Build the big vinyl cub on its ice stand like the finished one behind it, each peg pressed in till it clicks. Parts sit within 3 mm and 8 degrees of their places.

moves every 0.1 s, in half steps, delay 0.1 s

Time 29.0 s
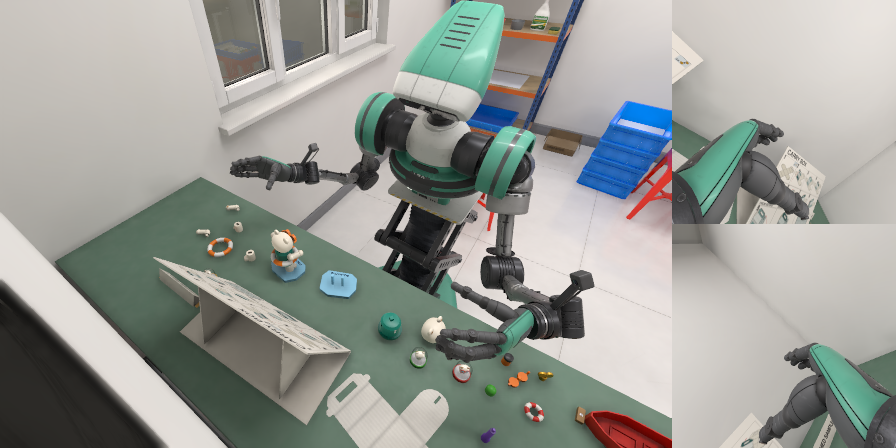C544 R434631444460483410418464544096t515488623i521606624m504606625r487607622l472604602e524693528 L543625326411494544544512589096t515512623i521394624m504394625r487393622l472396602e609684391

hold
R501494501e507500490 L501494501
R501480501e519494471 L501480501e513482499
R501464501499500501500e528482460 L503464503499500501500e520462501
R503450503e527468458 L503452503e521448502
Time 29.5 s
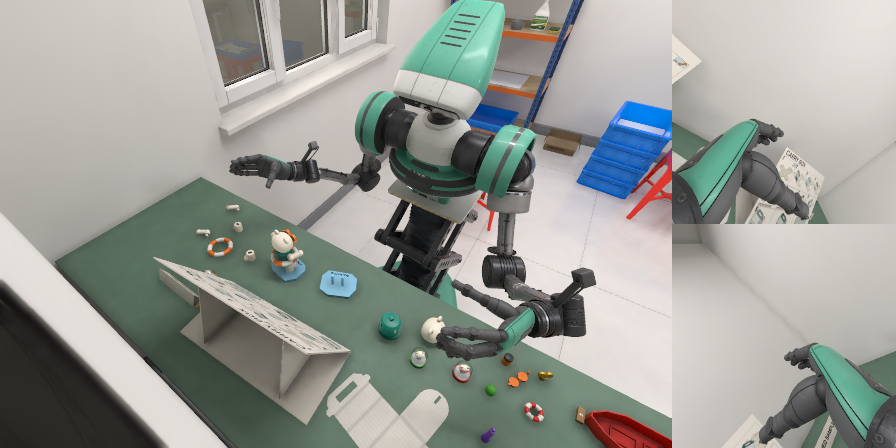C544 R434629444460482410418464544096t515488623i521606624m504606625r487607622l472604602e525693526 L543622326411494545544512589096t515512623i521394624m504394625r487393622l472396602e609683391

R503442503e520460465 L503444503e518442499
R501442501e511458471 L501442501e514440498
R499450501e512456478 L500448500e511444500
R497458500e513456482 L499456499e510448505
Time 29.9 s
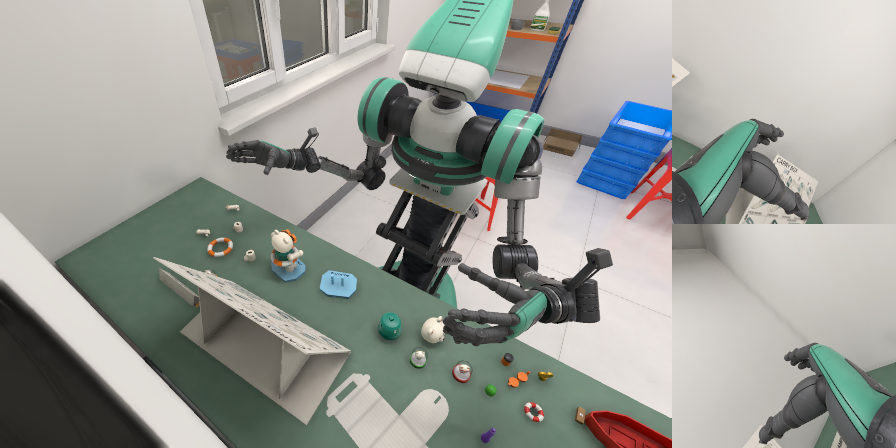C544 R435618445460482410418464544096t515488623i521606624m504606625r487607622l472604602e529686519 L543611327411494545544513589096t515512623i521394624m504394625r487393622l472396602e613672391

R500458500e513456485 L499460499e510448505
R500458500e513456485 L500460500e510450505
R500458500e512456483 L500458500e508450503
R499458499e510456485 L499458499e508450503
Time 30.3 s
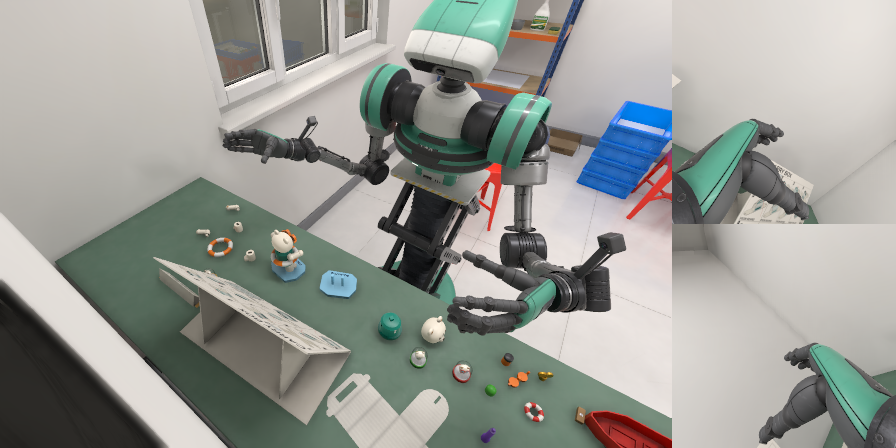C544 R434609445460482410418464544096t515488623i521606624m504606625r487607622l472604602e531677515 L543603326411494545544512589096t515512623i521394624m504394625r487393622l472396602e615662392

R499460499e512454486 L499460499e507450504
R500460500e513452485 L499460499e507450504
R499464501e516452485 L500466500501500499500e508452506
R500474500e517458486 L500476500e510460507
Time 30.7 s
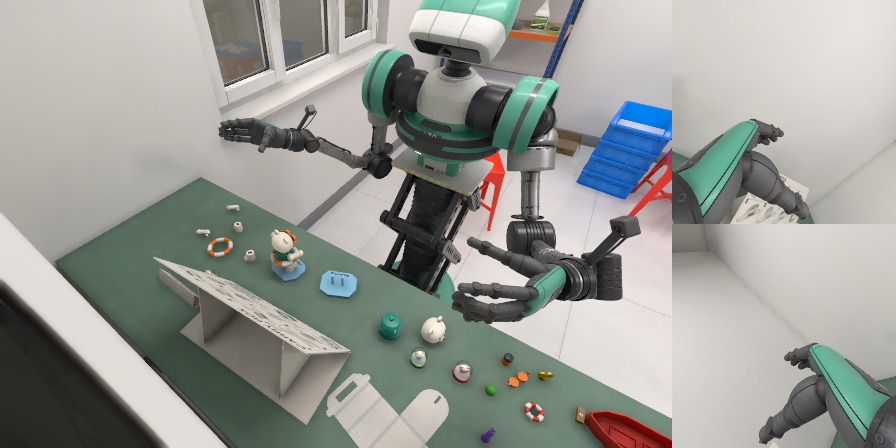C544 R434601444460482410418464544096t515488623i521606624m504606625r487607622l472604602e533668512 L543594326411494545544512589096t515512623i521394624m504394625r487393622l472396602e617651392

R499490499e515476489 L499492499e508478506
hold
hold
hold
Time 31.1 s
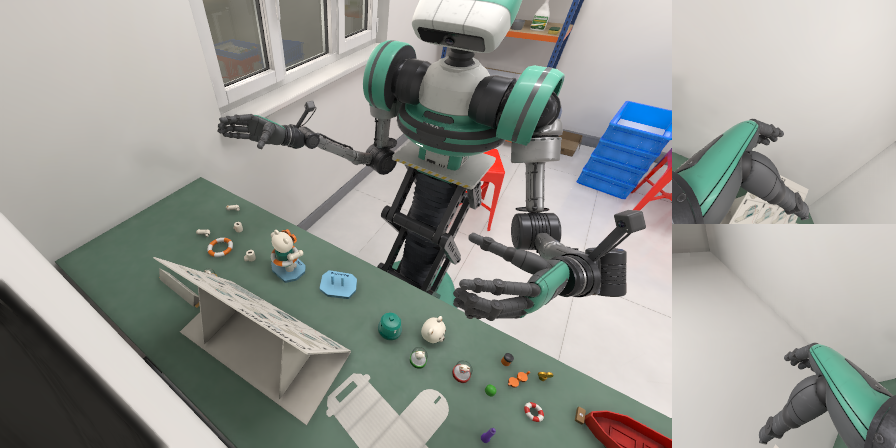C544 R434599444460482410418464544096t515488623i521606624m504606625r487607622l472604602e536662510 L543593326411494545544512589096t515512623i521394624m504394625r487393622l472396602e618646393

hold
hold
Lm500501500
Li498500500m500515500r500508501l500501501
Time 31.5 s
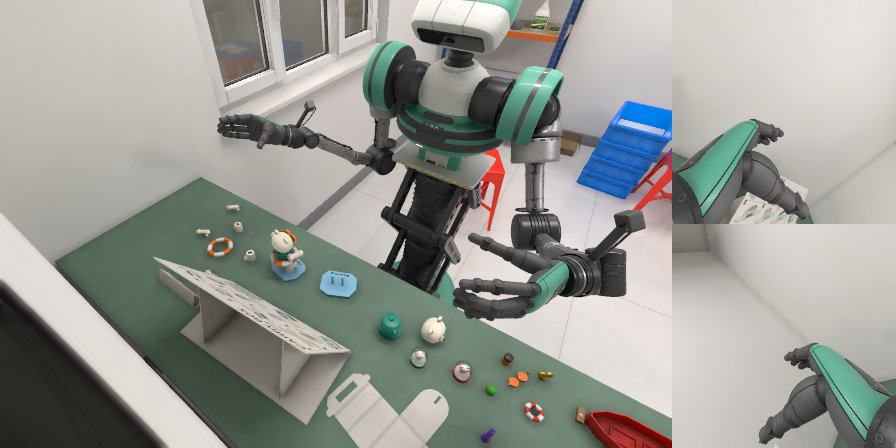C544 R434599444460482410418464544096t515488623i521606624m504606625r487607622l472604602e536662510 L543593326411494545544512589096t515512623i521394624m504394625r487393622l472396602e618646393

Li496500500m500547485r500538496l502520507
Li495500500m501555465r502563471l505552498
Lm502542453r502554450l507563471
Li498500500m502518464r502527451l505542452
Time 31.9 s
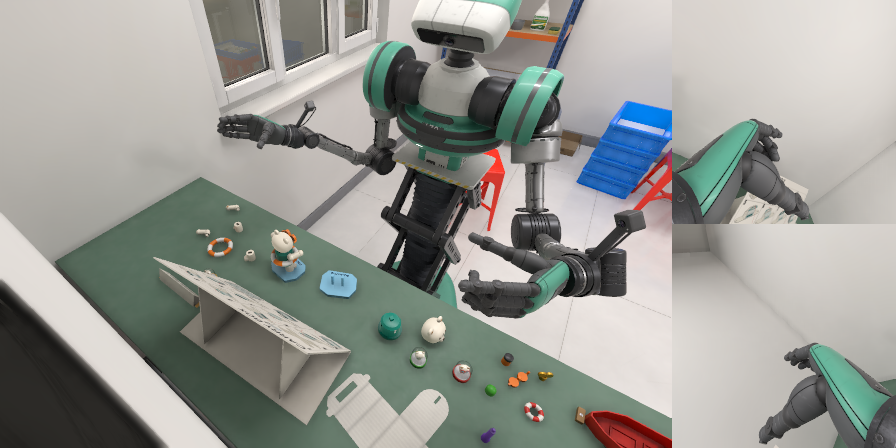C544 R434599444460482410418464544096t515488623i521606624m504606625r487607622l472604602e536662510 L543593326411494545544512589077t515512623i517395624m505446601r488447606l475434607e618646393

Lr501505473
Ll500500484
Lr501500498l501500498
L497504506496502498500t500495501i500505501m500500499r500500498l501499497
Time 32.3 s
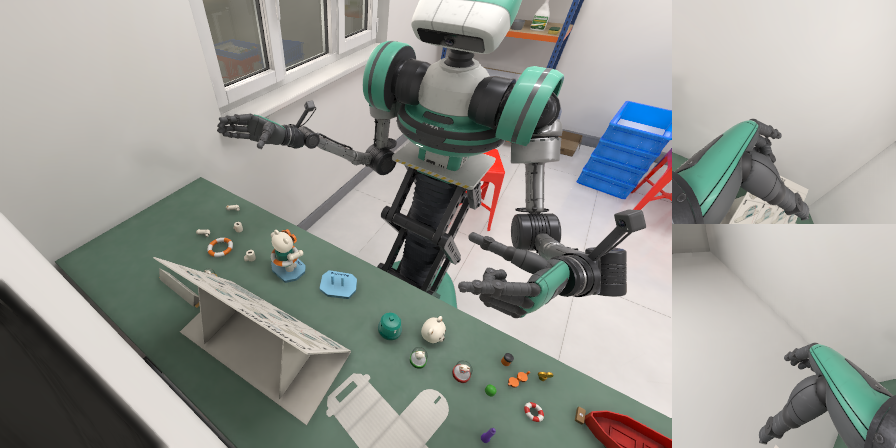C544 R434599444460482410418464544096t515488623i521606624m504606625r487607622l472604602e536662510 L543593326411494545544512589072t515512623i516395624m506456575r490460568l478462562e618646393

L490514515489504494500t500489501i500511501
L476532530479510487500t500488501i500511501
L462554550464518479500t500487500i500512500
L451570565454524474500t500488500i500506500
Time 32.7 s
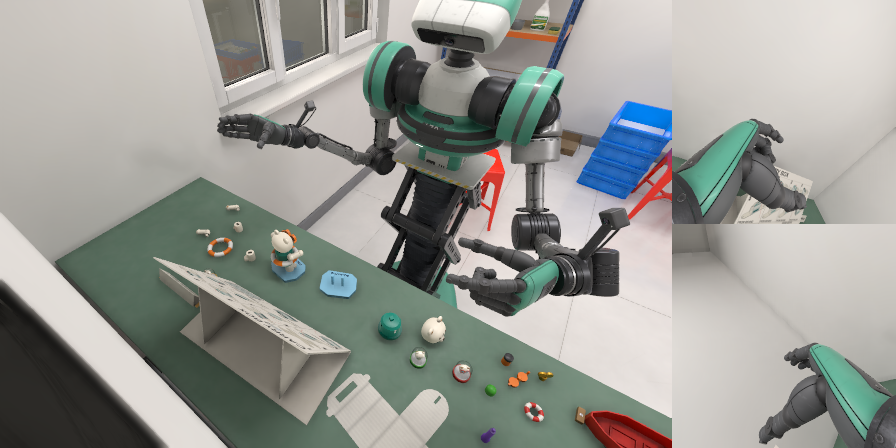C544 R434599444460482410418464544096t515488623i521606624m504606625r487607622l472604602e536662510 L540597330413504549549518586055t515501624i516406625m506456574r490460566l479461560e618647394

L445578573449526471500t500485500i500517500m500500499r500499499l500500499
L445578576446526471500t500497500i500503500m500500501r500499500l500501500
L444580577444526470500t500489500i500512500m500500499
L444580577446526471500t500502500i500497500m500500501r500500501l500500501
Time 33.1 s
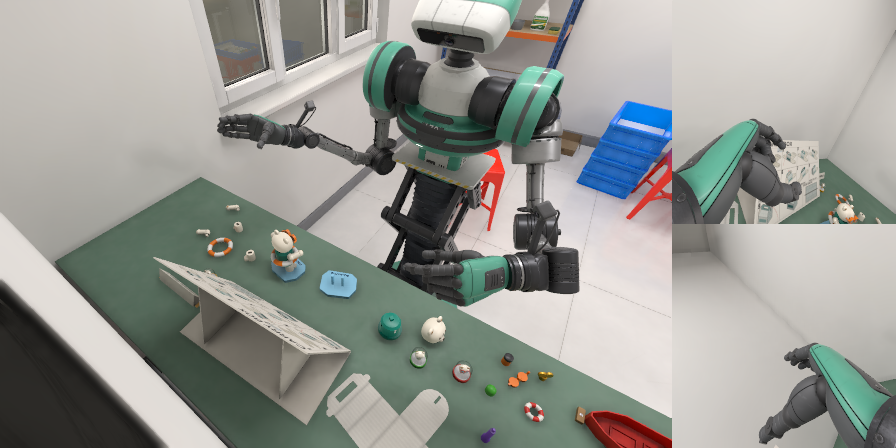C544 R434599444460482410418464544096t515488623i521606624m504606625r487607622l472604602e536662510 L529614345427539556568534565037t515489624i516418625m506456574r490459566l479461559e619647395

L442580579444526473500
L444580580444526473500
L442582582443526474500
L442582582444526476500
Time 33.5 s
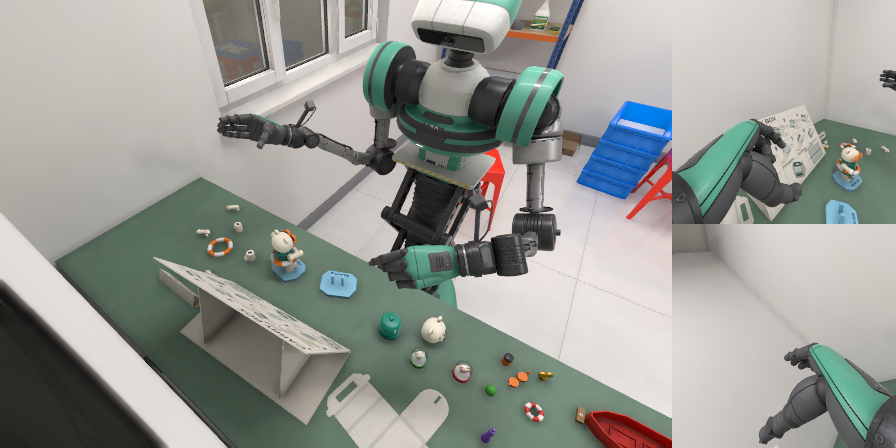C544 R434599444460482410418464544096t515488623i521606624m504606625r487607622l472604602e536662510 L519632361447572546585539537038t515490624i516416625m506456575r490460566l479461560e619648395

L442582582444526476500
L442582584443526477500
L443584586444526478500
L445584584443526480500
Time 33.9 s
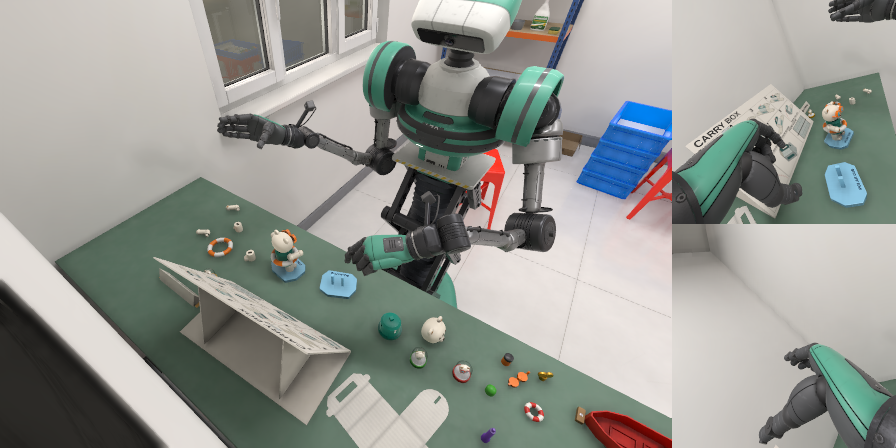C544 R434599444460482410418464544096t515488623i521606624m504606625r487607622l472604602e536662510 L508650376468592521595532505039t515490624i516416625m506456575r490460566l479461560e617648396

L445586582445526480500
L454586571452522484500
L466584551465516489500
L482570531479508492500
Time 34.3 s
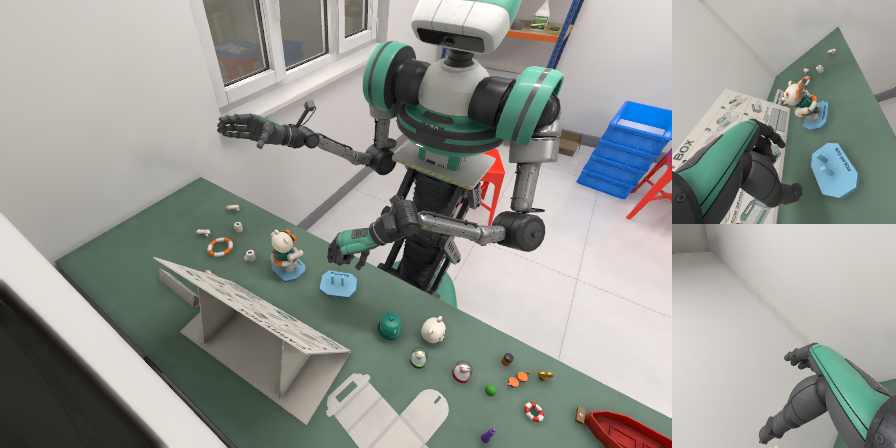C544 R434599444460482410418464544096t515488623i521606624m504606625r487607622l472604602e536662510 L498668390481598491597517480039t515490624i516416625m506456575r490460566l479461560e610649397

L493548512492504497500
L500526503
L501514499
hold
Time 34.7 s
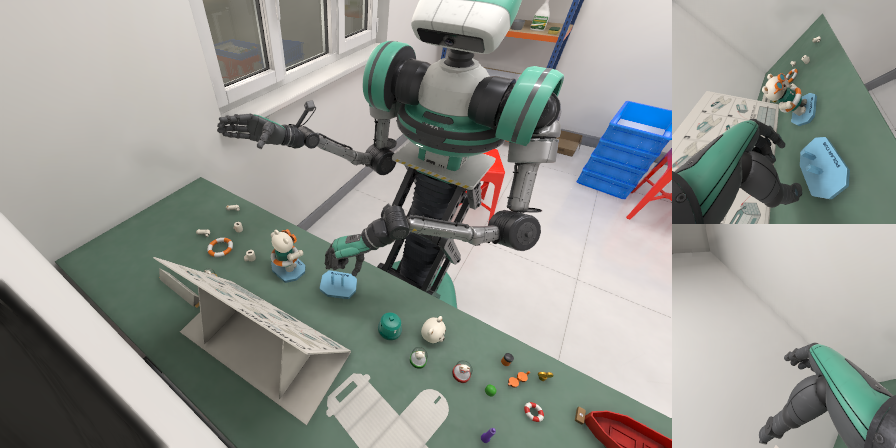C544 R434599444460482410418464544096t515488623i521606624m504606625r487607622l472604602e536662510 L497677393483597486596513476039t515490624i516416625m506456575r490460566l479461560e609650400

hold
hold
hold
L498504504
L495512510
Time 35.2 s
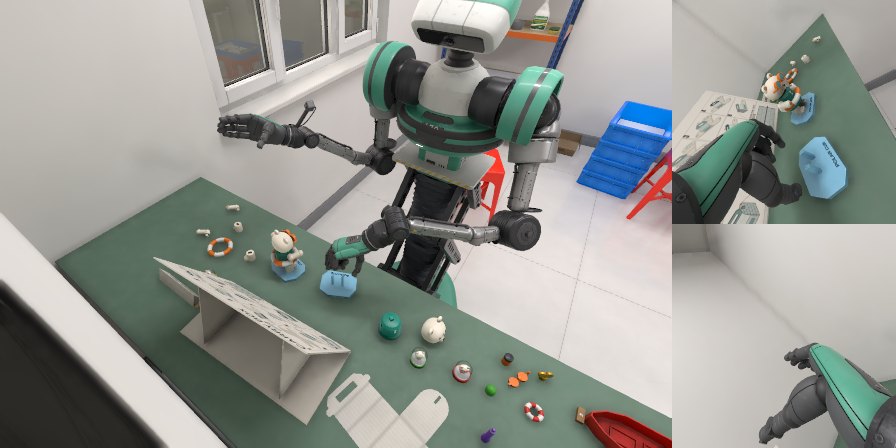C544 R434599444460482410418464544096t515488623i521606624m504606625r487607622l472604602e536662510 L497677393483597486596514476039t515490624i516416625m506456575r490460566l479461560e609650400

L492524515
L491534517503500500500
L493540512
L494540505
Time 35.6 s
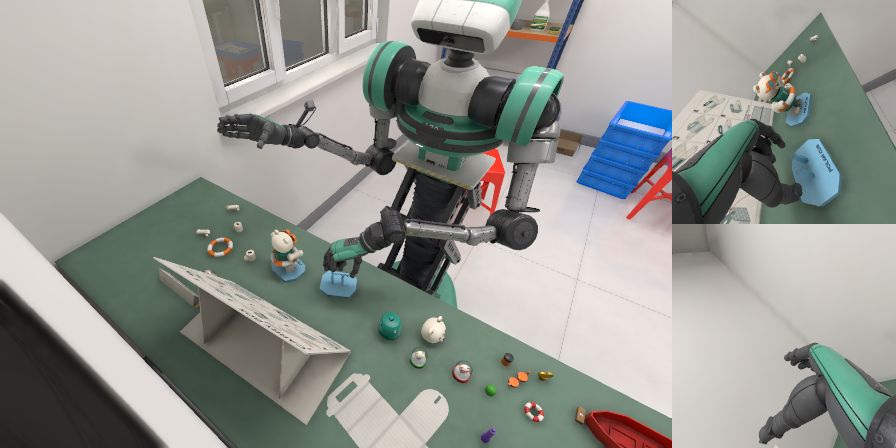C544 R434599444460482410418464544096t515488623i521606624m504606625r487607622l472604602e536662510 L495683396483598487596514477039t515490624i516416625m506456575r490460566l479461560e608651402

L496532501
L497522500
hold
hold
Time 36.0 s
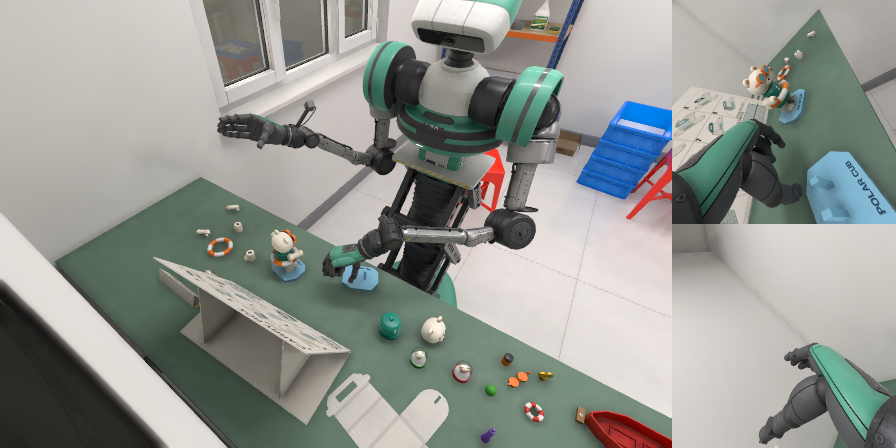C544 R434599444460482410418464544096t515488623i521606624m504606625r487607622l472604602e536662510 L495688396483598487596514477039t515490624i516416625m506456575r490460566l479461560e608652404

L500500500
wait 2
L501486501500502500500e500502503
L506468503
L518442505
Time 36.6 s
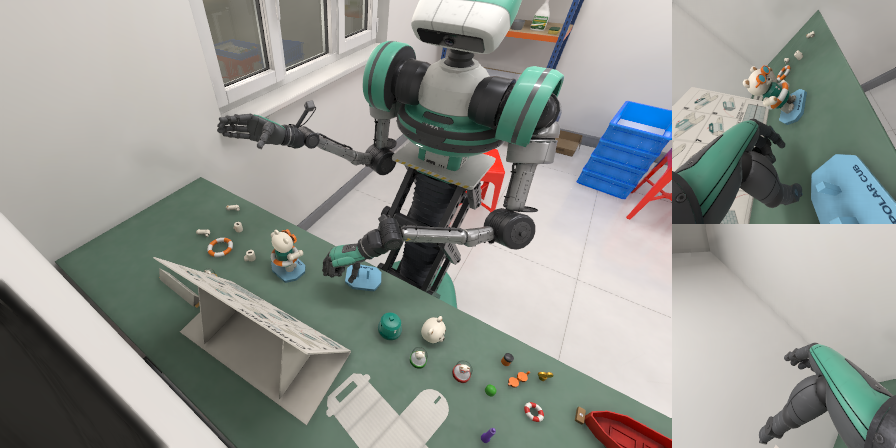C544 R434599444460482410418464544096t515488623i521606624m504606625r487607622l472604602e536663510 L495687396483598487596514476039t515490624i516416625m506456575r490460566l479461560e608653404

L534426507
L565424516500502500500
L587438526
L587470526
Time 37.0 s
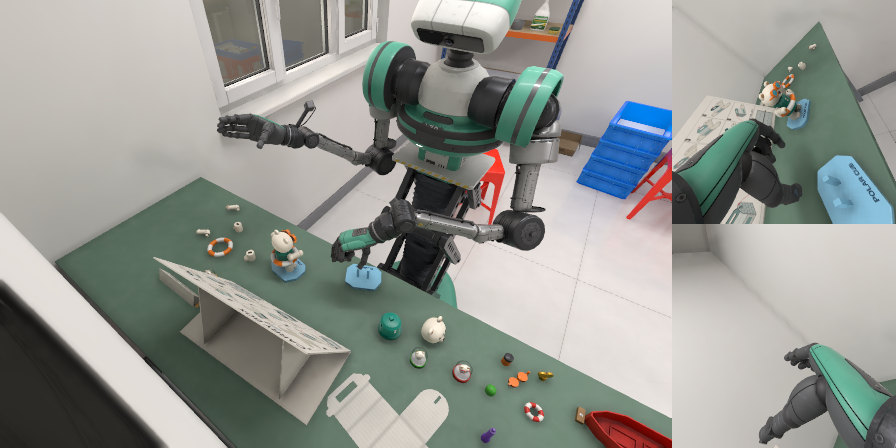C544 R434599444460482410418464544096t515488623i521606624m504606625r487607622l472604602e536663510 L504673398482597487596514475039t515490624i516416625m506456575r490460566l479461560e613652402

L569500521
L539522510
L514526503
L500522500
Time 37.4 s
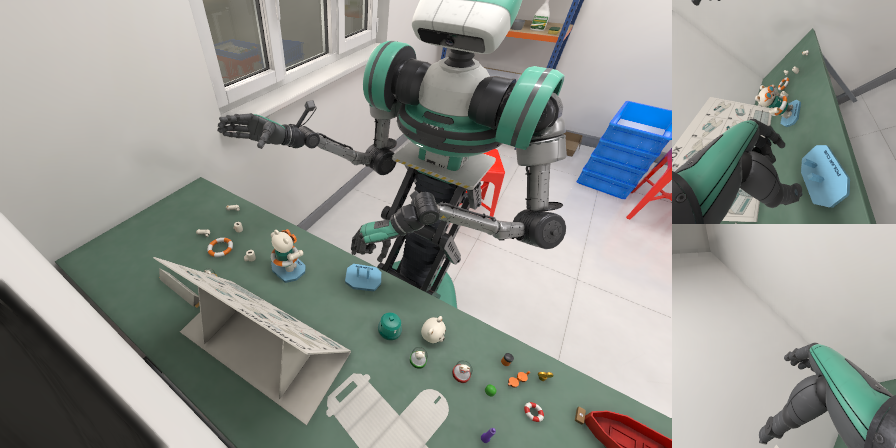C544 R434599444460482410418464544096t515488623i521606624m504606625r487607622l472604602e536663510 L515673402482597487596514475039t515490624i516416625m506456575r490460566l479461560e626652402

L500512500
hold
hold
hold
hold
